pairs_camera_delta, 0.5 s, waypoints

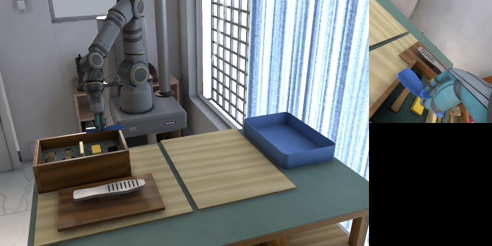R -275 14 1222, 1 87 50, 16 49 -86, 12, tips 13 27 104, 17 51 105, 4 51 105. Base. Camera 659, -3 -91 -41

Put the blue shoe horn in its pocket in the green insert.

position x=-55 y=+10 z=-18 rotation rx=+0.9 ry=+34.8 rz=+15.9 grip=-12 thumb thumb_x=+1 thumb_y=+9 thumb_z=-2 index index_x=+0 index_y=-6 index_z=-2 middle middle_x=+0 middle_y=-4 middle_z=-1 | base forward=+0 left=+0 turn_left=+0.0
